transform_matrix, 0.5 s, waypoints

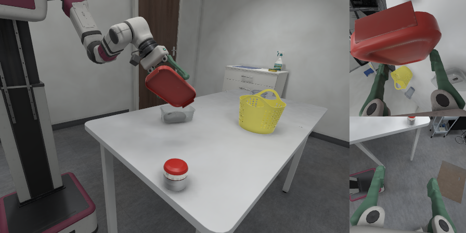R 551 -241 982, 26 63 -74, 85 -50 -13, 100. L 580 338 963, 59 25 -77, -70 -31 -64, 97. Camera 1004 -80 1082, -65 67 -36, 70 71 7
right matrix: 0.451 0.854 0.258 0.551 0.596 -0.504 0.626 -0.241 0.665 -0.129 -0.736 0.982; gripper: 0.100
left matrix: 0.400 -0.703 0.588 0.580 -0.916 -0.311 0.252 0.338 0.006 -0.640 -0.768 0.963; gripper: 0.097

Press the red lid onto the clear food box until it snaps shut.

right matrix: 0.451 0.854 0.259 0.550 0.596 -0.504 0.625 -0.241 0.665 -0.128 -0.736 0.982
left matrix: 0.125 -0.882 0.455 0.517 -0.838 0.152 0.524 0.437 -0.531 -0.447 -0.720 0.909; gripper: 0.087
